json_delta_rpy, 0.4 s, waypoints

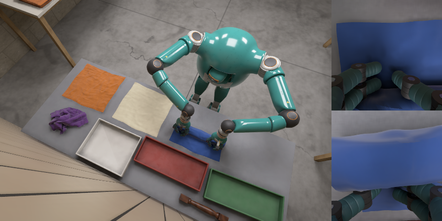R 562 -101 25, 26 0 -97, 0 100 0, 13, tips 0 -15 145, 12 14 147, -12 15 147. L 562 124 27, 26 -1 -97, -2 -100 0, 12, tips 0 15 145, 12 -15 147, -12 -14 146. Base. Camera 922 -72 1116, -39 -15 -91, -40 92 2

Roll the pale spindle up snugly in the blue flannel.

{"right": {"position": {"x": 8.2, "y": 0.1, "z": 7.2}, "thumb": {"thumb_x": 0.0, "thumb_y": 0.3, "thumb_z": 0.0}, "index": {"index_x": 0.0, "index_y": 0.2, "index_z": -0.7}, "middle": {"middle_x": 0.0, "middle_y": 0.0, "middle_z": -0.2}}, "left": {"position": {"x": 8.4, "y": 0.8, "z": 5.9}, "rotation": {"roll": 0.0, "pitch": 0.0, "yaw": 0.1}, "thumb": {"thumb_x": 0.0, "thumb_y": 0.3, "thumb_z": 0.1}, "index": {"index_x": 0.0, "index_y": 0.5, "index_z": -0.8}, "middle": {"middle_x": 0.0, "middle_y": 0.3, "middle_z": -0.1}}, "base": {"forward": 0.0, "left": 0.1, "turn_left": 0.0}}
